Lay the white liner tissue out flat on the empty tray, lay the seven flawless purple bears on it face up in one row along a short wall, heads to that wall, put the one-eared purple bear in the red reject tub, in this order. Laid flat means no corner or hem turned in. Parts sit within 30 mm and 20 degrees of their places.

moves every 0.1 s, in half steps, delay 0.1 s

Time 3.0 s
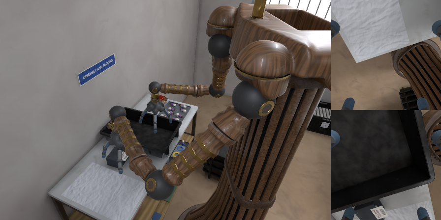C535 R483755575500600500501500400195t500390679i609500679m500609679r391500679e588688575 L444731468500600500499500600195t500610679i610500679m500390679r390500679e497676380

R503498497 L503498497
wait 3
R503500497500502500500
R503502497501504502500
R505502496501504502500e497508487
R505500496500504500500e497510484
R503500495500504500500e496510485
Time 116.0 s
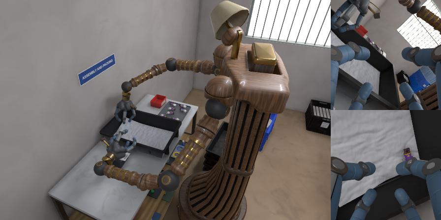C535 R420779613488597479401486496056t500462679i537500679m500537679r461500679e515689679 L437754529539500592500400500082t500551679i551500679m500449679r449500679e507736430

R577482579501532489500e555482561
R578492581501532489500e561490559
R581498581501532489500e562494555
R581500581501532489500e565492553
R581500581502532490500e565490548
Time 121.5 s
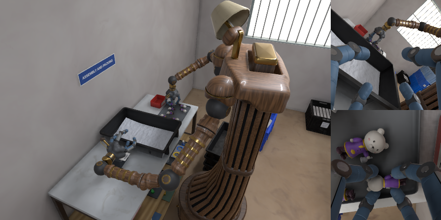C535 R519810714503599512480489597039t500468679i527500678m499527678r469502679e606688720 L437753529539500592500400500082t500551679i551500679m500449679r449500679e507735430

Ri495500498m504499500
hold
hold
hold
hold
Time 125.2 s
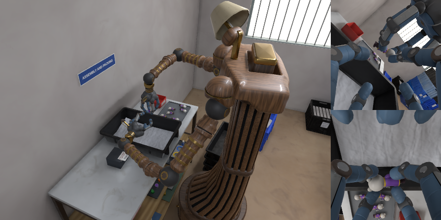C535 R471757611500600501462499593039t500468679i525498677m501527678r469502679e530676696 L460759585539500592490401504082t500551679i551500679m500449679r449500679e508749447

hold
hold
R503498500
hold
R503496500 L508498509499500498500t500504500i504500500m500496500r496500500
R504496499 L515498529e490496516
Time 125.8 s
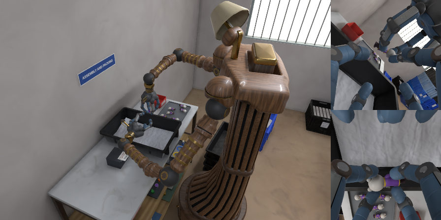C535 R471757611500600501462499593039t500468679i525498677m501527678r469502679e530676696 L460759585538500592490401504082t500551679i551500679m500449679r449500679e508749447

R506496501 L525498550499500496500e487498526
L531498567498500494500e485504535
R503498500 L531500570498500494500e483508537
L528500560498498494500
L522498546
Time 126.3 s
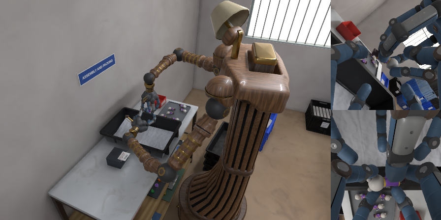C535 R472757611500600501462499593039t500468679i525498677m501527678r469502679e530675696 L467759600539500592485401506089t500555679i554500679m500445679r445500679e505749453

L519498536497500497500
L515498529498500494500
L513498526498500494500
L511498520
L505498509499498498500
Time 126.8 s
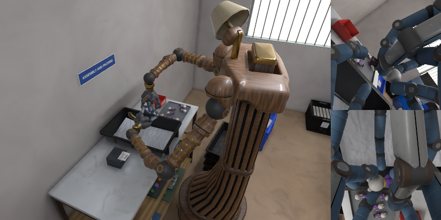C535 R472757611500600501462499593039t500468679i525498677m501527678r469502679e530675696 L471759609539500592481402508090t500555679i554500679m500445679r445500679e503750458

L503498500
hold
Lt500494500i494500500m500505500r506500500
Lt500488500i489500500m500511500r511500500
Lt500487500i488500500m500512500r512500500
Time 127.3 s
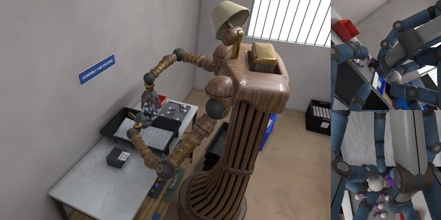C535 R472757611500600501462499593039t500468679i525498677m501527678r469502679e530675696 L471759610538500592480402508085t500552679i552500679m500447679r447500679e503750459

Lt500493500i489500500m500512500r512500500
Lt500494500i495500500m500505500r505500500
Lt500499500i499500500m500501500r501500500
Lt500496499i495500498m500503499r505500498
Lt500497498i493500497m500504498r507500497
Lt500495498i492500497m500506498r508500497
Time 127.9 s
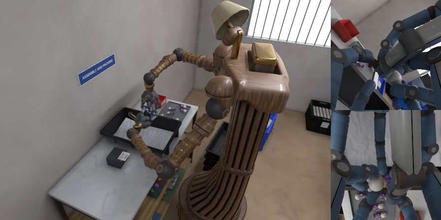C535 R472757611500600501462499593039t500468679i525498677m500527678r469502679e530675696 L471759610538500592480402508061t500540679i543500679m500459679r457500679e503750459

Lt500497499i492500498
hold
Lm500501500
hold
Rt500503499i500501500m500499500r503497499
Rt500501500i501500500m500500501r501500500
Rt500499500m500501500r499500500 Lr507501498
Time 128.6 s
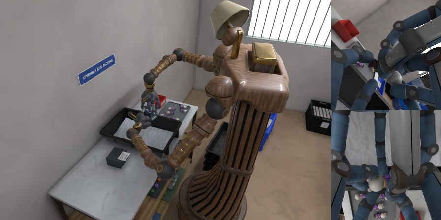C535 R472757611500600501462500593039t500468679i525498677m500527678r468502679e530675696 L471759610538500592480402508051t500535677i543500679m500465677r458499679e503750459

Rt500498500i502500500m500502500r498500500
Rt500497499i503500500m500503499r497499499
Rt500497500i504500500m500504500r497499500
Rt500495500i509500501m500508501r495499500
Rt500497500i509501502r496499500
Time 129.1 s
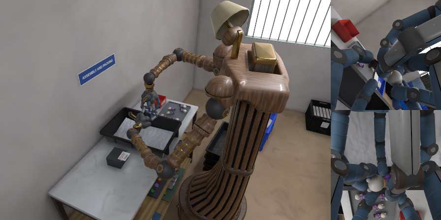C535 R472757611500600501462499593046t500464679i528498677m500530678r465502679e530675696 L471759610538500592480402508051t500535677i542500679m500465677r458500679e503750459

Ri508501502m500506501
Rr499499500
R500486500t500495500i507501501m500507500r495499500
R494460502t500494500i507501500m500507500r494499500
R490432503
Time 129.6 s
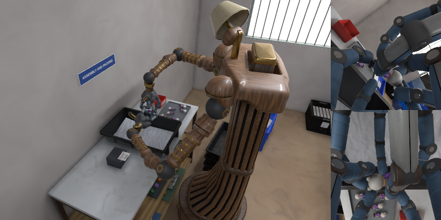C535 R472755611500600501462499593060t500460679i539500679m500539679r460500679e530675696 L471759610538500592480402508051t500535677i542500679m500465677r458500679e503750459

R490410503e496450498 Le498500507
R496412501i502500500e497448497 Le498500507
R502430499e499460498
R506458498 L503498500509500521500e501504507
R504482499 L502498499524500558500
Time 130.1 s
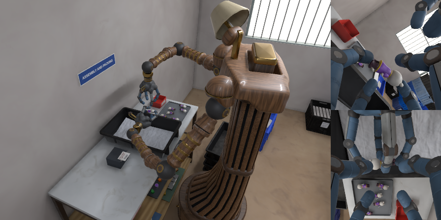C535 R470734612500600501462499593068t500456679i544500679m500543679r456500679e530663696 L471759610538500592482402507051t500535677i542500679m500465677r458500679e503751459

L502500499534500583500
L503500500537500591500e527530527
L503498500539500589500
L502498499539500589500e523524528
L502498499537500591500
